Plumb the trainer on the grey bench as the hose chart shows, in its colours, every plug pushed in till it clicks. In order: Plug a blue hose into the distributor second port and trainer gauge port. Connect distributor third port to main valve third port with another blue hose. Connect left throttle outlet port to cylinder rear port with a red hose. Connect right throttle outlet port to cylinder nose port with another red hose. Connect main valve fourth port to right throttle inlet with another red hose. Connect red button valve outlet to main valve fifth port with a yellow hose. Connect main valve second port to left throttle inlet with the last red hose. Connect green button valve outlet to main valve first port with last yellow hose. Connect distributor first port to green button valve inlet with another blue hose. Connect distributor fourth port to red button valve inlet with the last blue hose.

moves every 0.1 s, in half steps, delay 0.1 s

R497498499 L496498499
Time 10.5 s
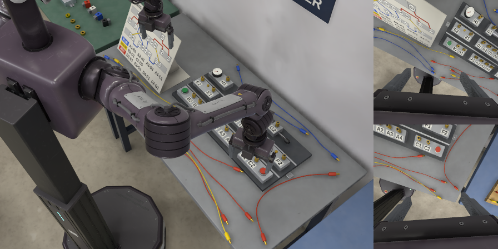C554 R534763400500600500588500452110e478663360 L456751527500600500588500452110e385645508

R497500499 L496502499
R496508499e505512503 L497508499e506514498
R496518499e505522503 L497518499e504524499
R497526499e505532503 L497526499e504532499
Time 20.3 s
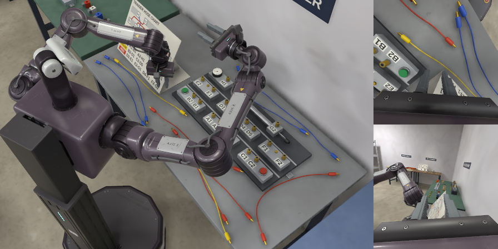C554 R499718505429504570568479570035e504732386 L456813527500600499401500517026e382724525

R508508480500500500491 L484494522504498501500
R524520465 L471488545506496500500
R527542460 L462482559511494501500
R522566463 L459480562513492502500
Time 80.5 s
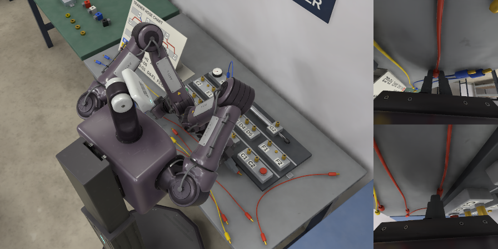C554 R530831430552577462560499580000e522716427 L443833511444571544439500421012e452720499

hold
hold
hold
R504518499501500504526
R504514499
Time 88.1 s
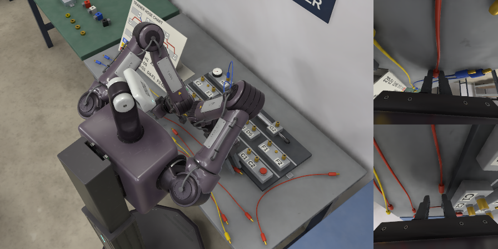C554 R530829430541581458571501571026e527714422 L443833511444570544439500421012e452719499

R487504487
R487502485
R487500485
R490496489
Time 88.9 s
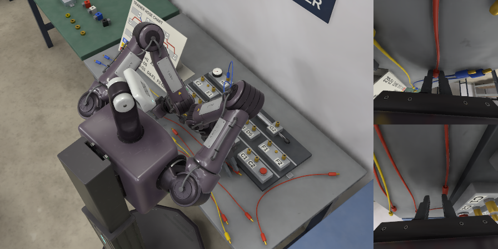C554 R528829428541581458571501571026e527714422 L443833511444570544439500421012e452719499

R503508503
R491506490
R484502482
R481502479
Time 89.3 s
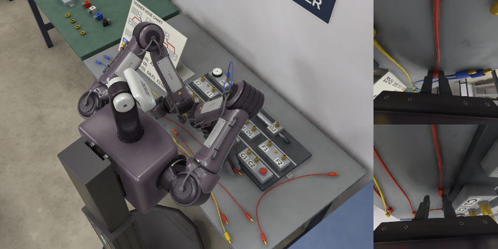C554 R529830429542581458571501571026e527715423 L443833511444570544439500421012e452719499

R481500479
R487496485
R497490497
R513492515
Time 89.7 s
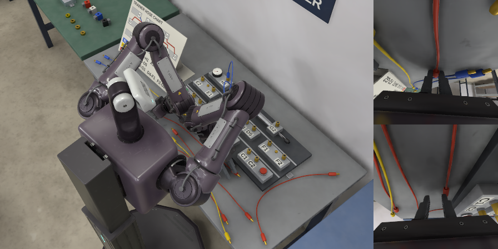C554 R526830426542581458570501571026e527715422 L443833511444570544439500421012e452719499

R525498525e494496502
R521506519
R509512508
R500518500
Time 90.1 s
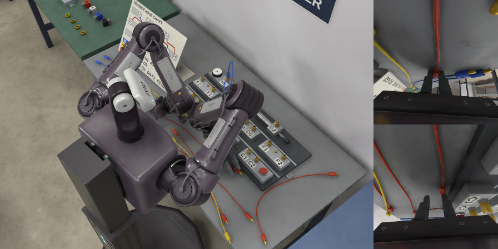C554 R530830430541581458571501571026e527714422 L443833511444570544439500421012e452719499

R497522499
R497524497501500502474
hold
hold
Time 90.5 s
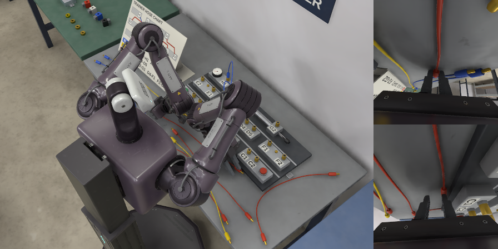C554 R530831430544580458571498571026e526716424 L443833511444571544439500421012e452720499

hold
hold
hold
hold
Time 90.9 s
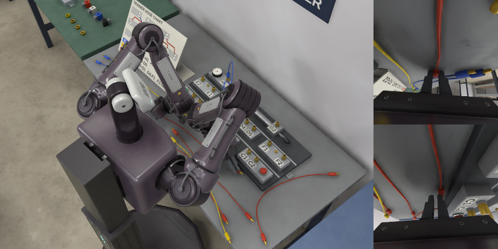C554 R530831430544579458571498570000e526716424 L443833511444570544439500421012e452720499

hold
hold
hold
hold
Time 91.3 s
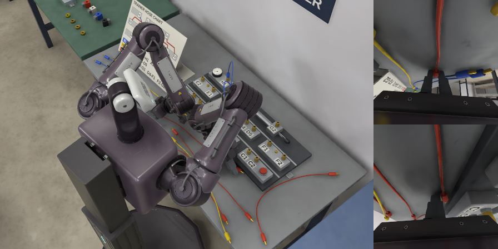C554 R530834430542580457571501571000e527717425 L443833511444570543439500421012e452720499

hold
hold
hold
hold
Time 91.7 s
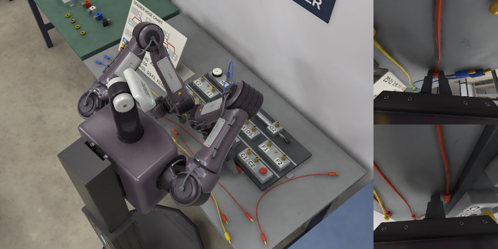C554 R530834430541581458571500571000e527717424 L443833511444570544439500421012e452719499

hold
hold
hold
R499500498500500500526
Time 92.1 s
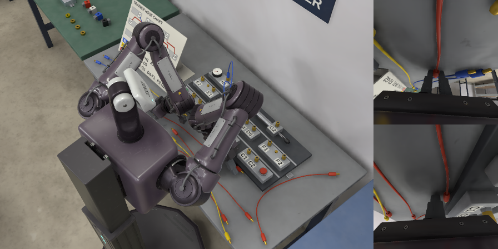C554 R530834430541581458571501571000e527717424 L443833511444570544439500421012e452719499

hold
hold
hold
hold
hold
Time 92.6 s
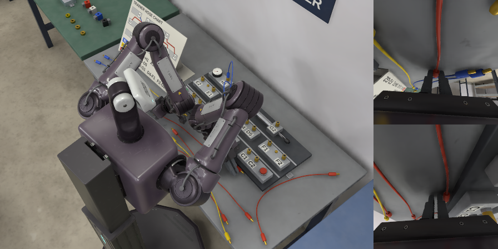C554 R530834430541581458571501571013e527717424 L443833511444570544439500421012e452719499

hold
R505500503
R505496503
R504480501
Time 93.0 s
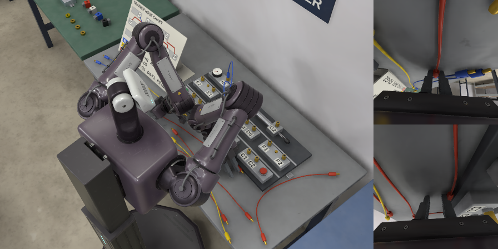C554 R529834429541581457571501571025e527717424 L443833511444570544439500421012e452719499

R504462501
R504452501
R503452501
R499470498
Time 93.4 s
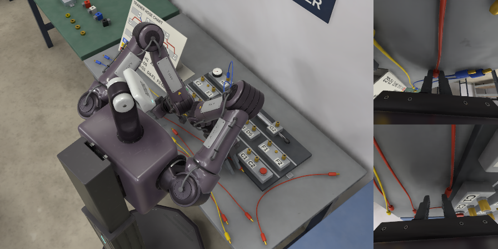C554 R530827430541581458571501571026e527713421 L443833511444570544439500421012e452719499

R499488496
hold
hold
hold
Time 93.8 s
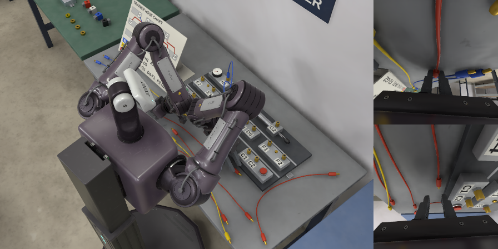C554 R530823430541581458571501571026e527710419 L443833511444570544439500421012e452719499

hold
hold
hold
hold
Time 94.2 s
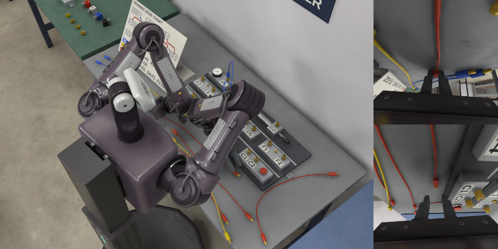C554 R530823430541581458571501571026e527710419 L443833511444570544439500421012e452719499

hold
hold
hold
hold
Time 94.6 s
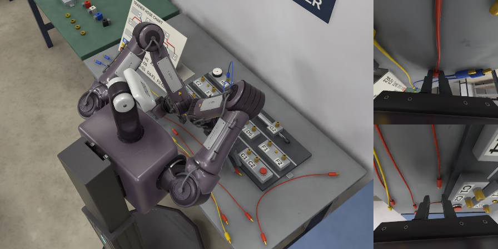C554 R530823430541581458571501571026e527710419 L443833511444570544439500421012e452719499

hold
hold
hold
hold
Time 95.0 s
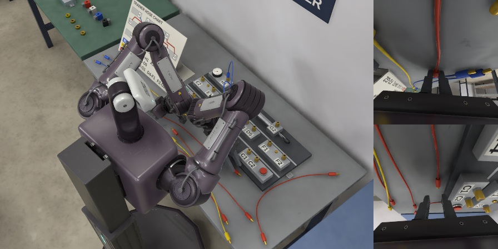C554 R530823430541581458571501571026e527710419 L443833511444570544439500421012e452719499

hold
R500502500502500499500
R501514502506502494500
R503528503513506487500
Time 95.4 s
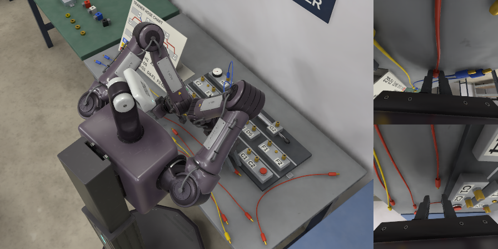C554 R530823430542581458571500571026e527710419 L443833511444570544439500421012e452719499

R503534503511506490500
R503532501506504494500e496520520
R500526500
R497520499
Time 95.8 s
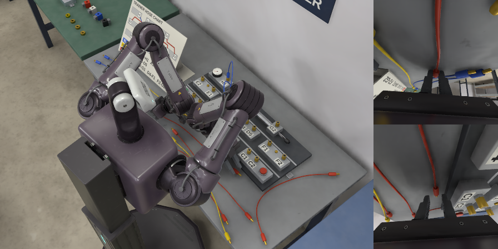C554 R531829431545581462573491568026e526715423 L443833511444570544439500421012e452719499

R499510498
hold
hold
R499500498502500499474
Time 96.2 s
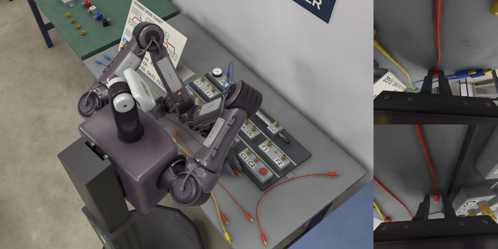C554 R531833431546580462573490568026e526717424 L443833511444570544439500421012e452719499

hold
hold
hold
hold
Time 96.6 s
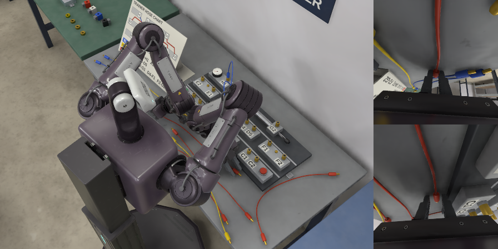C554 R531833431546581463573489567022e526717424 L443833511444570544439500421012e452719499

hold
hold
hold
R499478503504498505500 L505480496501496496500
R500458506508498510500 L513460496503492489500
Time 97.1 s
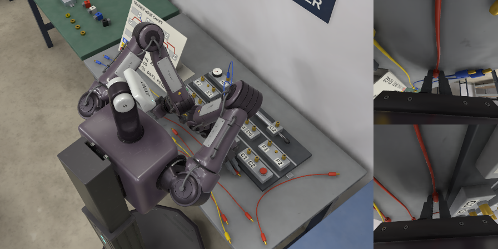C554 R531833431546581463573490568012e526717424 L443833511444571543439500421012e452719499

R504454511513498515500 L518456498502486480500
R506458517519498519500 L520460502502482474500
R510458524522498522500 L521462508503480470500
R512460530523498524500 L526462510503480470500
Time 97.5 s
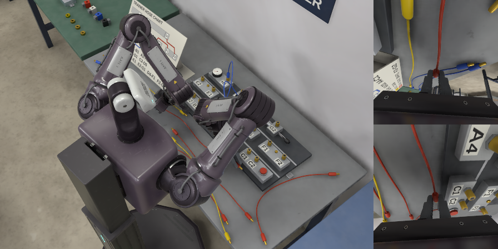C554 R532823434536590474573491568012e532708411 L447824511452579539449511415012e442711500

R516460535523498524500e548498415 L529464512503480470500
R519462538523496524500e550516421 L530464515503480470500
R522464543523496524500e550530427 L533466517503480470500
R524468547523498524500e542534440 L533468519502478468500
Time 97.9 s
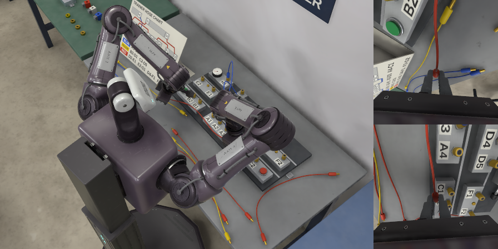C554 R535816442520597488573493568012e542707391 L453817514464587534464521409012e427705503

R526470553523498524500e534534455 L534470521502478468500
R527472558523496524500e533542466 L535470522503480470500
R529474562523496524500e527540481 L535472522503480470500
R527478563523498524500 L537476524503480470500e455522523
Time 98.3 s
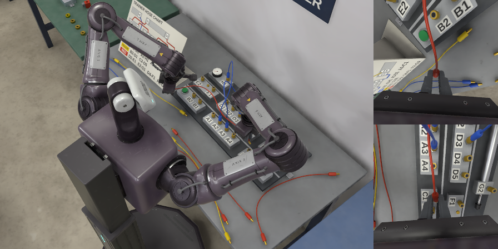C554 R542808455499600507572495569012e551715380 L462810519482593531488529405012e414703505

R526482567523498524500 L538478526502480468500e458528526
R523484572523498524500 L538480527502480468500
R520486574522498522500 L538482527503480470500
R515490573522498522500 L538486527503478470500e474534523
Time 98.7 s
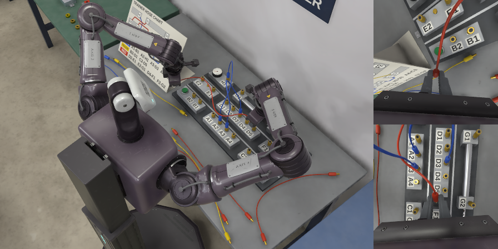C554 R548805470481595523572497569012e554721379 L471805525500595531510531405012e404707509

R511492574523498524500 L538488527503478470500e475538525
R506496576523498526500 L538492527502480468500e478538524
R501498575524496524500 L540494527504480467500e483540525
R496500573524498524500 L538496526505480469500e485546526
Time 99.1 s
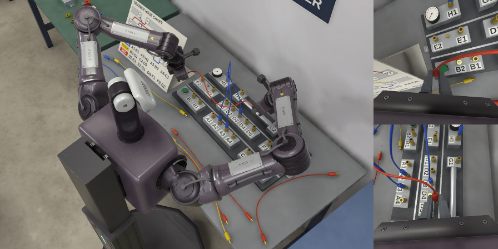C554 R550804487463585538571499571012e557728385 L480803532517593534532527409012e399714513

R493502570523498524500 L538498526503480470500e488546523
R491504568523498524500 L537500524502480468500e490546520
R487504565523498524500 L535502524502480468500e489544518
R484506562522498522500 L533504523503480470500e496536514
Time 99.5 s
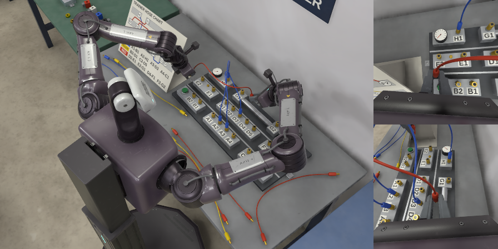C554 R549805503448569550569500572012e558738392 L488803538532586539552519416012e395724518

R483508558516500516500 L532508521503478470500e502530512
R484508554509500508500 L531512519503480470500e503524510
R484508547 L528514516503482470500
R484512541 L521516514502484474500
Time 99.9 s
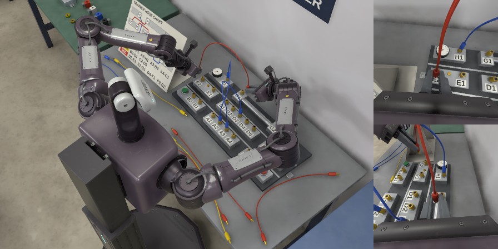C554 R546807516441559556569500573012e557748401 L496806543544577547567507426012e394731521

R485518537 L516522510501490485500
R485520532 L513524506502496493500e512530511
R490512516 L508516504e507526508
R497502503
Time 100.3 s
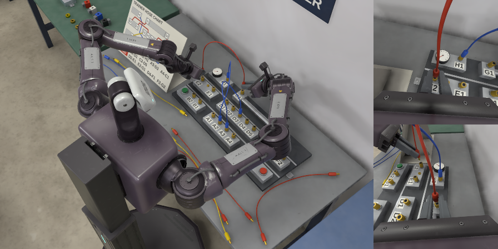C554 R543811524441559556569500573012e553751411 L499811546548571551572500431012e395736523

hold
hold
hold
hold
hold
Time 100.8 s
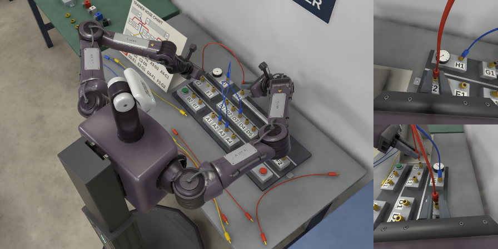C554 R543811525442559556569499573012e552751411 L499811546548571551572500431012e394737523

R499506496501500502500 L499504496501498497500
R501514496 L499510496
R501516496501502502500 L499514496501500497500
R499514496 L499514498
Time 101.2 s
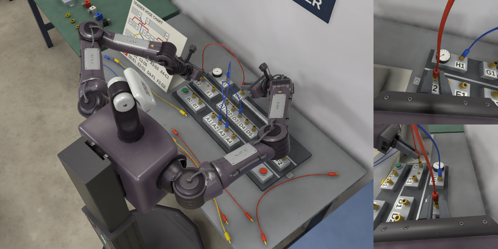C554 R543812525441558556569500573012e552753412 L499812546549570551573500431012e395738523

R499512496 L499514496
R499516496 L499514498
R499526496497500499500 L499524496499500503500
R498534494 L499532496
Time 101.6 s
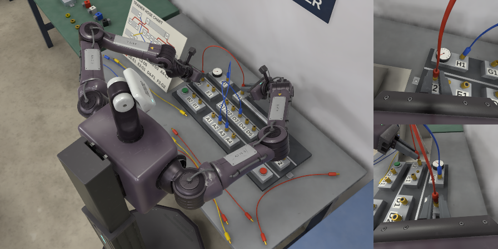C554 R543815524441557557569499572012e552754411 L499815545550569552573500431012e394740523

R496540495493500498500 L498540494495502504500
R496548493 L498546492492502507500
R496556493491500497500 L498554492
R496560493488498495500 L498558492
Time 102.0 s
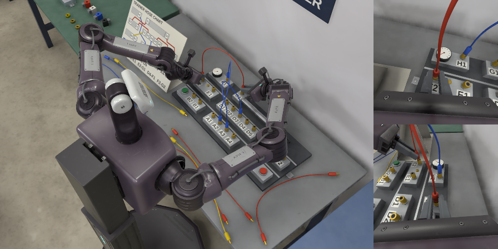C554 R543816524442557558569498572012e552756412 L499816545550568554573500432012e395741524

R494558494 L498558492
hold
hold
R496536495493500498500 L498534494493502504500e509500501
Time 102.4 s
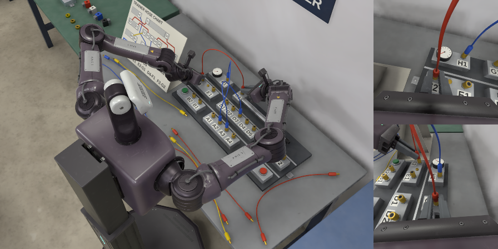C554 R543817524442557558569497572012e551757413 L499817545550567554573500432012e396742524

R497520497498500501500 L499518496498500501500
R497506497498500501500 L499506498498500501500
R499496496497500499500 L499496498
R499494496 L499494498
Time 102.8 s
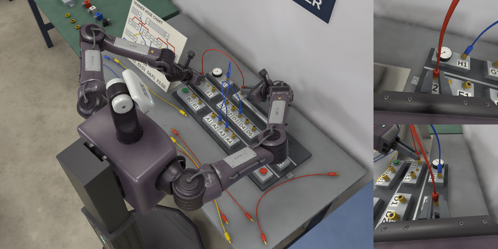C554 R543817524441555559569497572012e553757411 L499817545551566555574500432012e395741524

L499492496500500500500
hold
hold
hold
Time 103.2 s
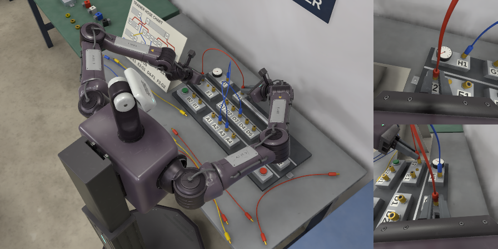C554 R543817524441556558569498572012e553756410 L499817545550568554574499432012e394741523

hold
R499494496502500499514 L499494496502500499514
hold
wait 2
L499496496
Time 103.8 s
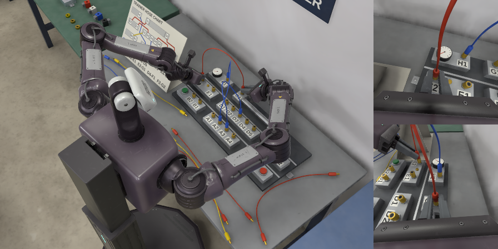C554 R543817524441557558569497572012e553756410 L499817545550568554574499432012e394741523

hold
R501504496 L499502496
R512488486 L489484487
R526470470 L479458475
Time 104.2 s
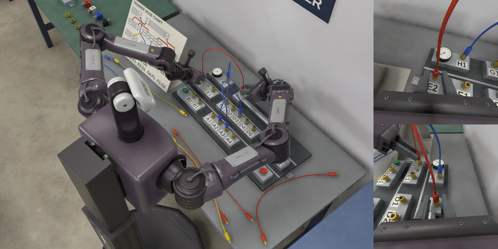C554 R543816524442556558569497572026e553756410 L499816545550567554574499432026e394741523

R531456460494500496500 L478440471508508504500
R529456459489502491500 L484436476516516510500e484474490
R528458464483502487500 L490436482519522515500
R530462463480502483500 L494436487522524516500
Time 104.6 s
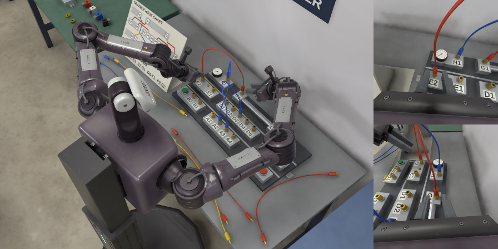C554 R549808518444560556569497572026e556749405 L495805541552566555569506428026e389737522

R526460464477502482500 L495434491524524515500
R526460462477502482500 L495432491524526515500
R522460459479502481500e477438507 L497432490522526516500e486478488
R521460455479504481500e475438506 L498432492522524516500e488476489
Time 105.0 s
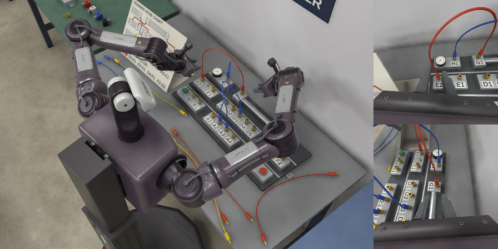C554 R555800510453575546571500571026e553736404 L494790539555562556553526419026e385733519

R521462453477504482500 L499432492524524515500e491482490
R519466450478502484500 L499434492524526515500e488484489
R516470446477502482500 L499436492522526516500
R513472443479502481500 L496436489522524516500
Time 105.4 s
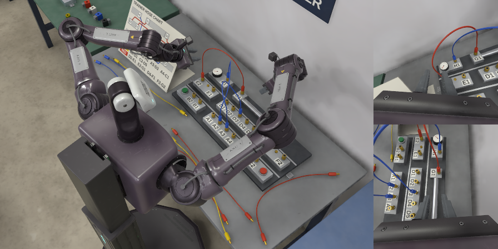C554 R560792500465587534572502569026e548723403 L494776537558559556532546417026e381729516

R510474440479502481500e476466504 L494440483524524515500
R507478437477504482500e480474504 L495444478524526515500
R504482434477504482500e481474500 L496454470521526514500
R501486432477502482500 L495468459521526514500
